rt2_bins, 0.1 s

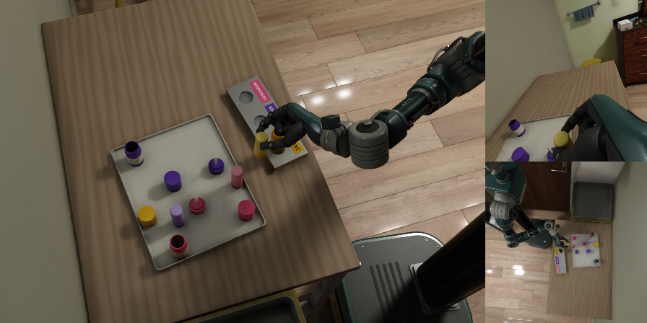R 469 -217 991, 82 2 -57, 3 -100 0, 11, tips 15 28 124, 15 63 125, 7 44 63, -10 42 56, -22 41 51. Camera 615 297 1896, -9 -45 -89, -99 16 2

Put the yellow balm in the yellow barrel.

0 116 117 131 128 128 127 255 128 128 128 128 128 128 128 128 128 128 128 128 128 128 128
